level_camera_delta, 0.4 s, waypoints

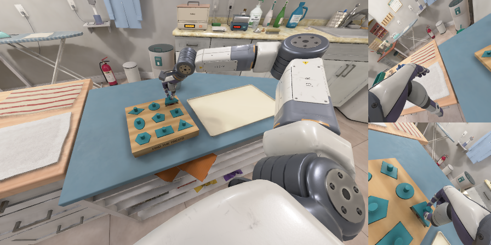R -72 371 532, 0 100 0, -69 0 72, 4, tips 15 33 124, 15 61 125, 7 45 65, -10 42 57, -21 41 53. L -438 139 203, 0 100 0, 54 0 -84, 96, tips 15 12 123, 21 -106 124, 4 -106 125, -13 -107 122, -28 -104 102. Base. Camera 1392, 0 73 68, 100 0 0

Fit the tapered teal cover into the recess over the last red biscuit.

R500506500500500500496t501504499i501494499m500500500r500499500l501499501 L500500500 B500500500
